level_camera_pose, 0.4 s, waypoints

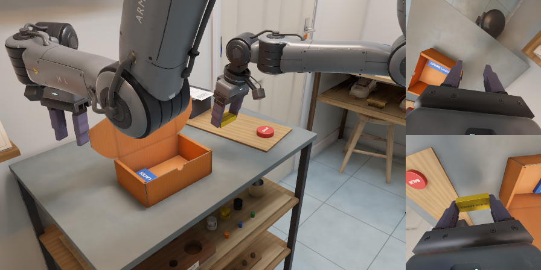R 56 406 846, -19 96 18, -67 0 -75, 69. L -298 353 647, -4 100 -4, -92 -2 40, 50. Base. Camera 522, -1 48 88, 100 2 0
R514602461481596518433500425069 L425588412496600496408498540050 B500500500

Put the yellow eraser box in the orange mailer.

R481602438482597519427500432064
